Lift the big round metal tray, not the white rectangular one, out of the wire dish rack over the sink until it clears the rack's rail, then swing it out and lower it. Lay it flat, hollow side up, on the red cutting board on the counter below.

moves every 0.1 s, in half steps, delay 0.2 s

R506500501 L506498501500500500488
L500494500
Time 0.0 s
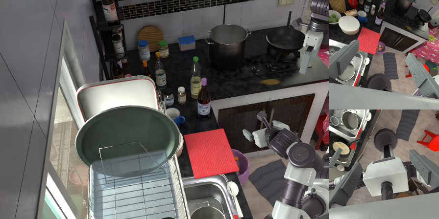C545 R615686487500600500559500581104e677660506 L569728450491560580597488520104e561720344

L490486497
L471468491503496498500
L448448485507490495500
R503498500 L425428477511484492500
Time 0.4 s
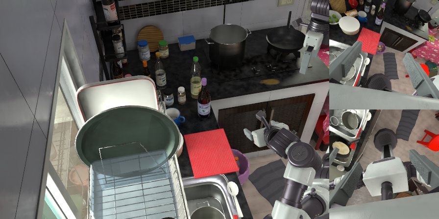C545 R615686487500600500559500581104e677660506 L566725449491559580597487520092e561720344

L410416473518478490500
L399410468523472491500e509496491
L395410466528466490500e512494489
L393408463531460493500e511492492
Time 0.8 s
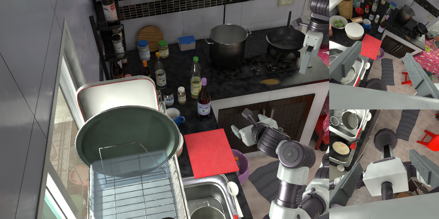C545 R615686487500600500559500581104e677660506 L550711444485551584593478530092e561719344

L391408464533456494500
L388408462533452499500
L386410460532448500500
L382410458531444503500
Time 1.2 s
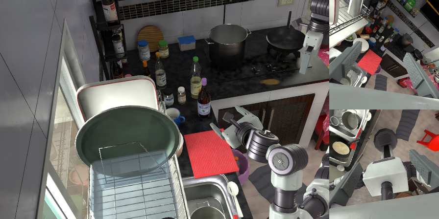C545 R615686487500600500559500581104e677660506 L528694437464535586581466548092e563718343

L380412457529440504500
L378414459526436506500
L378418459522432507500e496450539
L383424462516432506500e497438551
